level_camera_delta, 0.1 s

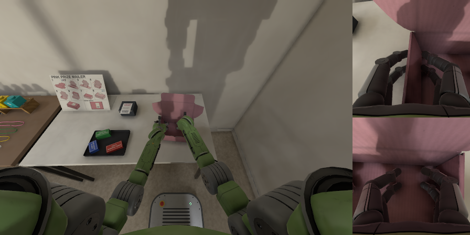R 60 764 514, 3 86 52, 100 -1 -3, 40, tips 18 -28 146, 18 29 147, -18 29 147, -18 -31 146. L -118 751 526, -3 62 78, 100 9 -4, 23, tips 18 29 145, 18 -10 146, -18 -9 145, -18 30 148. Base. Head 0 52. Camera 792, 0 79 62, 100 0 0

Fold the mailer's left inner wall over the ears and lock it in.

R505523495498499499499t500500500i500500500m500524501r500476502 L500502501500501500485t500500500i500508497m500511494r500487497 B500500500
